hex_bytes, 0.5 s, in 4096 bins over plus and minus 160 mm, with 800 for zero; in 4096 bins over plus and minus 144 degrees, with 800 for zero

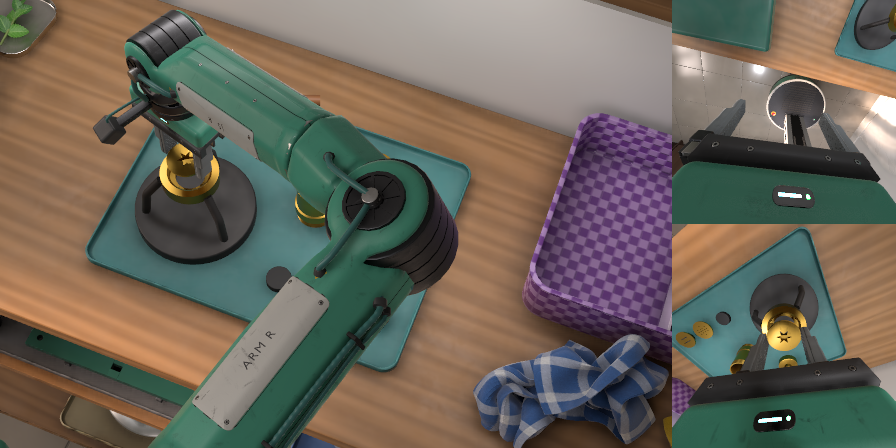R -164 1187 745, -1 100 0, -78 0 63, 48. L -502 995 637, 1 100 -1, 95 -1 -32, 110. Camera 2095, 2 88 48, 100 -2 0

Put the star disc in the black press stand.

7ED7FA9437FF7F77FFA71801802800800800800000
